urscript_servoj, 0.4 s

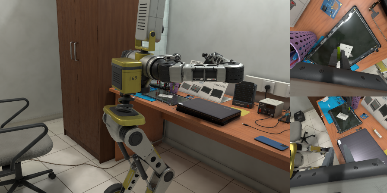R joints 98 54 -90 118 -60 54 -32, 379 -54 997, 0 71 -71, 100 0 0, 30. L joints 72 50 -67 79 -104 98 163, 511 336 865, -1 2 -100, -68 -73 -1, 10. Torso joints 342. Base. Camera -632 -1185 1320, 48 83 -29, 87 -49 4
servoj([1.7155, 0.9470, -1.5648, 2.0679, -1.0475, 0.9437, -0.5625]) # right
rq_move(186) # right
servoj([1.2647, 0.8786, -1.1633, 1.3870, -1.8102, 1.7159, 2.8439]) # left
rq_move(231) # left
set_torso([0.342])
set_base([0.000, 0.000, 0.0000])

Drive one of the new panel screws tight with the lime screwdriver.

servoj([1.2564, 0.8528, -1.1705, 1.4683, -1.8093, 1.7238, 2.8532]) # left
rq_move(255) # left
